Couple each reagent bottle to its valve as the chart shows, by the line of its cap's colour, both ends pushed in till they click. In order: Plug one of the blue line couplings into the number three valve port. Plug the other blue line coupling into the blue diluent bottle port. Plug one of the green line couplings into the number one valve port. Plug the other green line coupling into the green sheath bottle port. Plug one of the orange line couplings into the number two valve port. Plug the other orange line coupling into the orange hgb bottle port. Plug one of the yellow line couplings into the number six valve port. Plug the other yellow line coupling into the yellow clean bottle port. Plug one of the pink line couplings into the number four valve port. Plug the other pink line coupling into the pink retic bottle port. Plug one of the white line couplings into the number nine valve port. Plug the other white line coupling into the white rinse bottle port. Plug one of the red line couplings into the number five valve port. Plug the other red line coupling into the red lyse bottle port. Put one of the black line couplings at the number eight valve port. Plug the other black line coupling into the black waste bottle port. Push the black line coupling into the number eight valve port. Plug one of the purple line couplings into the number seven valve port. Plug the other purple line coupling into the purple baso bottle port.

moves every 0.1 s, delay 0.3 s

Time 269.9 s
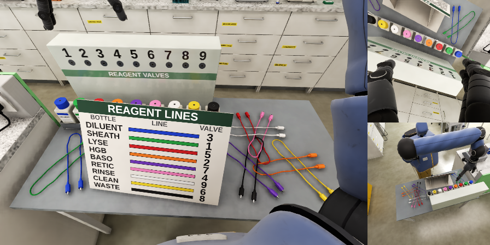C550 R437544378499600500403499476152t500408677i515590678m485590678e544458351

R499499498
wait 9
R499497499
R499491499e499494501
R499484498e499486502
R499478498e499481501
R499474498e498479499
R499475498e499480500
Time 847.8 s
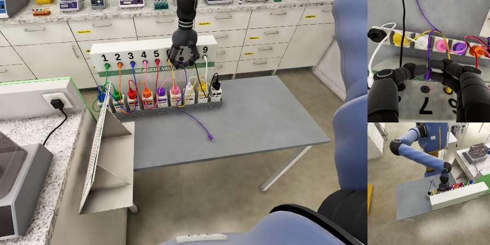C550 R501620438494600498403493477003t500486658i515510660m485514660e593511376

R499496503500499500500t500516490i500485492m500485492e493494500
R499495505500498500500e490492500
R499494507500498500500t500517489i500485491m500485492e489491500
R499494507500498500500
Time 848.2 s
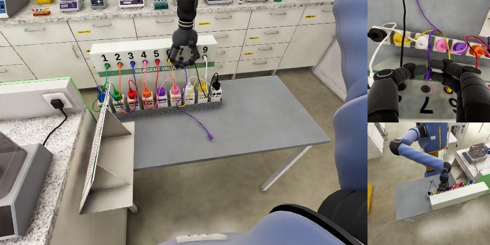C550 R501619438493600498403493477003t500486658i515509660m485513660e591509375

R499496505
R500499503
R499500502
R499500501
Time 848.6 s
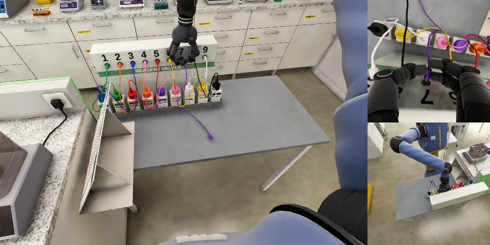C550 R501618441493600498404493474003t500486658i515509660m485513660e589506375

R499500500
R499500500
R499501500
R499501500
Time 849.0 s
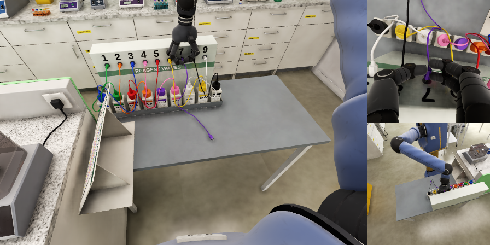C550 R501618443493600497404493474002t500486658i515509660m485513660e588507375

R499501500
R499499500
R499497500
R500496501
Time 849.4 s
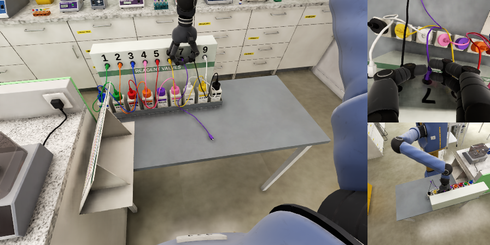C550 R501619444493600498404493474002t500486658i515509660m485513660e588507376

R500496502
R499496503
R499496504
R499496505
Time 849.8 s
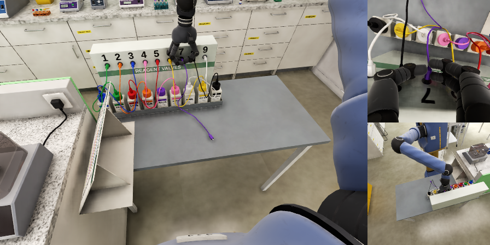C550 R501619444493600497404493474002t500486658i515508660m485513660e587507376

R499497505
R499497505
R498498506
R498498507
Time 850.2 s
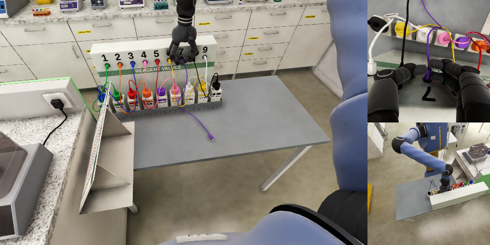C550 R501619445494600497404493474002t500486659i515508660m485514660e586508377

R499498506
R499497506
R499497508
hold
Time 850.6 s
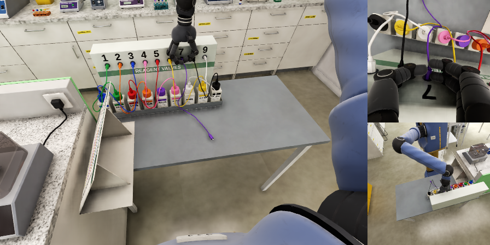C550 R500619446494600497404493474002t500486658i515508660m485513660e585508377

R499497507
R499498504
R499498502
R500498500
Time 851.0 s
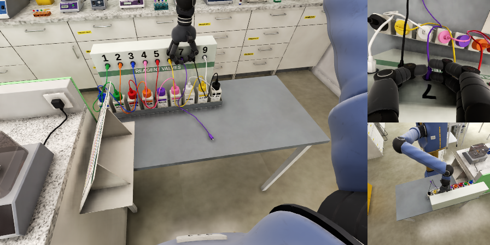C550 R500619447494600497404493474003t500486659i515509660m485514660e585508378

hold
R500498500
hold
hold
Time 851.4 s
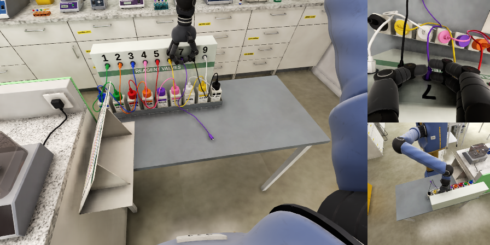C550 R500619446493600498404493474002t500486659i515508660m485513660e586508377

Rt500515490i500487492m500486492
Rt500506495i500497496m500494496
Rt500496500i500508499m500504499
Rt500492501i500512500m500507500
Rt500491501i500512500m500507500
Rt500492501i500508501m500506500
Rt500493501i500503500m500502500
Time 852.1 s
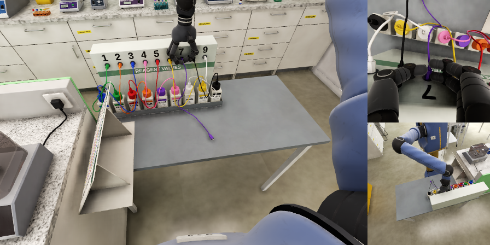C550 R501619446493600497404493474005t500485658i515511660m485515660e586508377

Rt500494501
Ri500499500m500499500
hold
R501499498
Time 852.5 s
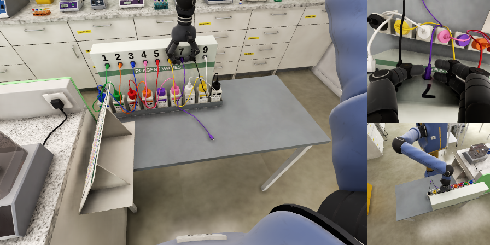C550 R500619446494600498404493474020t500479658i515522660m485522660e586508376

R501499496
R502499492t500496502
R503498487
R503493485t500497502e509497497
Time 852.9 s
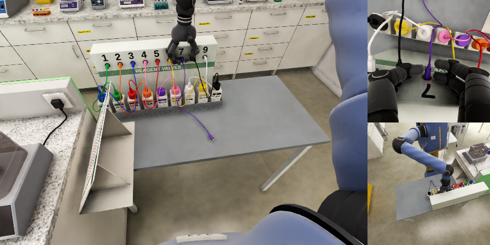C550 R500619446494600498404493474020t500478658i515521660m485521660e586508377

R503485483e509492495
R501478483499499500500t500502500
R501473484499497500500t500503499
R503476485500492500500t500503499
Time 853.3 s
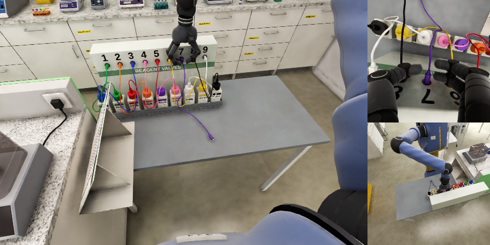C550 R501617441494600498404493474024t500474660i515521660m485521660e590505374

R505486484500486499500t500502499
R506498482500479499500
R508508481500473499500e505495496
R509513479501470499500
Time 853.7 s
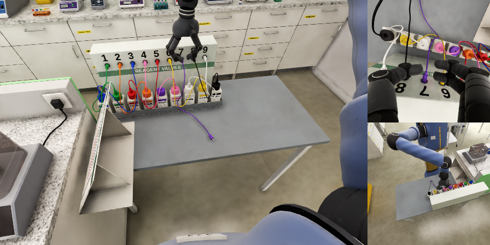C550 R503608435494600498406493468022t500477659i515521660m485521660e594501372

R509513479501469499500
R510514479500468499500
R509514479500468499500e505499498
R509515479500469499500e506498497
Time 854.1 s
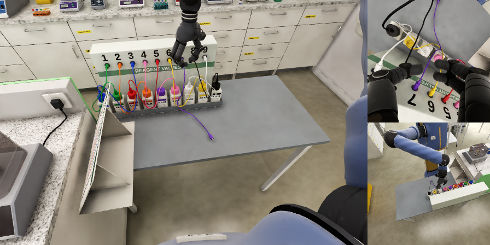C550 R506611427496600497425495434021t500477659i515521660m485521660e597497369

R508514479501469500500e507499497
R509515479501468500500e507500497
R510514479500469500500
R510515479500469500500e513511500
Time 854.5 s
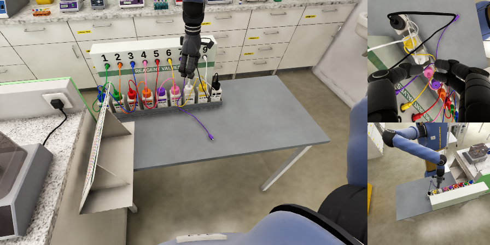C550 R511619417500600497471497404021t500477659i515521660m485521660e601496367

R509514480500469500500e515517502
R509515480500468500500e512514501
R509514479500468500500
R509514479500468500500
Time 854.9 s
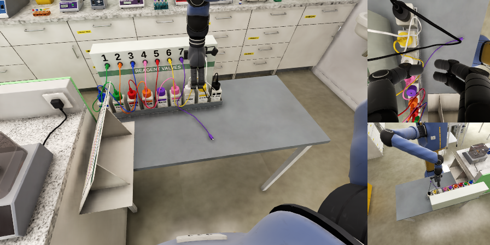C550 R515625409501600498514497401021t500478659i515521660m485521660e604497366

R509514479500469500500e515518501
R510515479500469500500e517521501
R510515480500468500500
R509514480499469500500
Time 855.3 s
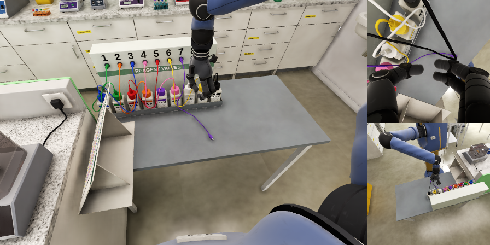C550 R519633401502600499560498420021t500478659i515521660m485521660e609500365

R508514479499469500500e515517499
R509515479500469501500e520524498
R510515479500469501500e518519497
R510515479500468501500e514512496
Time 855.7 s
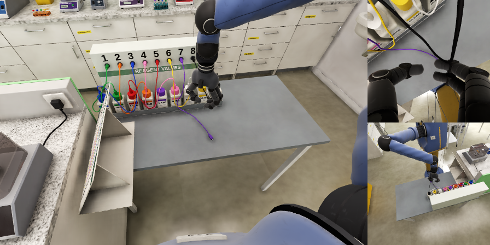C550 R524640392502600499590498457021t500478659i515521660m485521660e615506365

R509515479500468501500e514512496
R509515480500470501500e519525496
R508517482499473500500e518527498
R507522485499479500500
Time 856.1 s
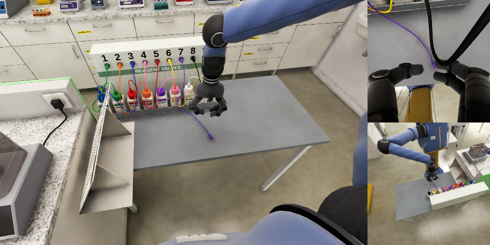C550 R528647383501600500600499505021t500478659i515521660m485521660e621513364

R503524491500486501500
R501526494500492500500
R501526496500497500500e506530503
R500521498e508531501
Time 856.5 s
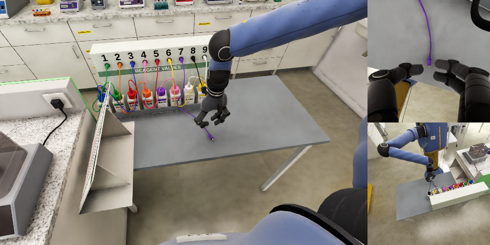C550 R532656376500600500589500545021t500478659i515521660m485521660e626522364

R500513499e505520500
R499506499e502508500
hold
hold
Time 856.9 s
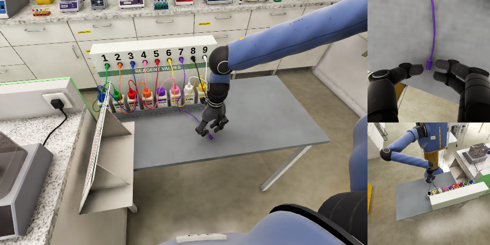C550 R532667374500600499586500551021t500478659i515521660m485521660e628533365

hold
hold
R500502499500499500500t500495500i500505500m500505500
R501506500500498500500
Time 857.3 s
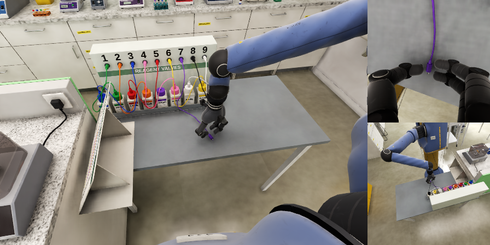C550 R532669374500600500586500551021t500478659i515521660m485521660e627534366

R502510500501498500500t500496500
R501513499
R500512499
R499510499
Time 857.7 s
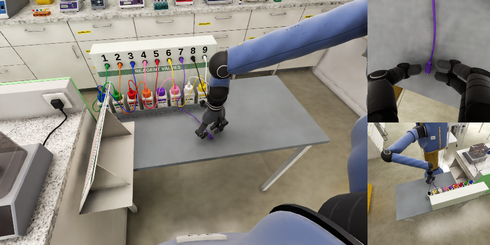C550 R533672375500600500585500553028t500473659i515524660m485525660e628535366

R499506498
R500503498
hold
Rm500500501
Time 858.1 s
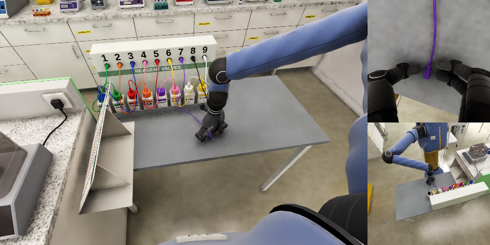C550 R533677374500600500585500553030t500473658i515525660m485525660e627539366

hold
Ri500501501
R500501499500499499500t500505501i500497501m500497501
R502500500500497499500i500496501m500496501
R503499501500496500500m500496501
R503500500500497500500t500503500i500495500m500495500
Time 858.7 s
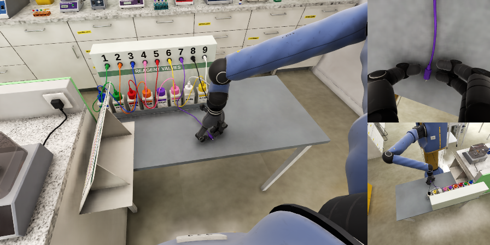C550 R533677375500600500584500554029t500473658i515525660m485525659e627540367

R501500500t500503500i500495500m500495500
Ri500495500m500495500
Rt500503500i500495500m500495500
Rt500503500i500495500m500495500
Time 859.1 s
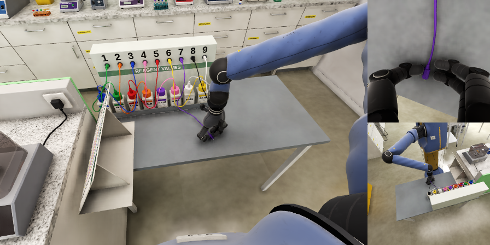C550 R534677375500600500582500557019t500478658i515520660m485520660e628539366

Rt500503500i500495500m500495500
Rt500504500i500495500m500495500
Rt500499500i500495500m500501500
Ri500495500
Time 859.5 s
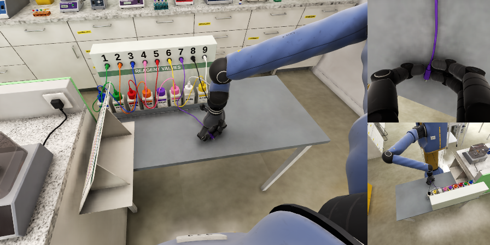C550 R534677375500600500582500557010t500481658i515514660m485514660e627539366

R500500498t500498500i500495500
Ri500495500
Ri500495500
Ri500495500
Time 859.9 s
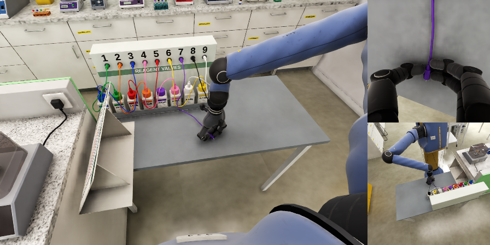C550 R534677375500600500582500557009t500480658i515511660m485514660e627539366

Ri500495500
Rt500506498i500497498m500496499
Rt500511496i500494496m500493497
R499498499t500515493i500491494m500490495
